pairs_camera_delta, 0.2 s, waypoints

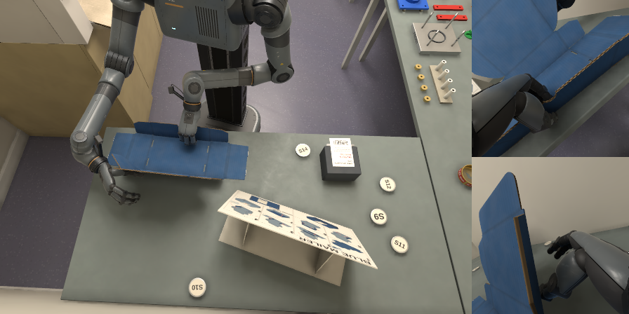R -334 97 978, 91 23 35, 2 81 -59, 69, tips 16 4 124, 27 90 125, 6 90 125, -16 90 121. L -188 -80 1141, -1 42 91, 20 -89 42, 5, tips 17 -36 122, 24 -56 122, 6 -59 122, -14 -60 121. Base. Camera 1020, -1 -41 -91

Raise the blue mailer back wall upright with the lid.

R: position x=+7 y=-26 z=+9 rotation rx=+2.2 ry=-8.7 rz=-3.9 grip=+1 thumb thumb_x=+1 thumb_y=+0 thumb_z=+0 index index_x=+0 index_y=+1 index_z=+0 middle middle_x=+0 middle_y=+0 middle_z=+0 ring ring_x=+0 ring_y=+0 ring_z=+0 | L: position x=+1 y=+6 z=+10 rotation rx=+0.8 ry=+0.6 rz=-0.4 grip=+11 thumb thumb_x=+0 thumb_y=-1 thumb_z=+0 index index_x=+1 index_y=-17 index_z=+5 middle middle_x=+0 middle_y=-7 middle_z=+4 ring ring_x=+0 ring_y=+0 ring_z=+0 | base forward=+0 left=+0 turn_left=+0.0
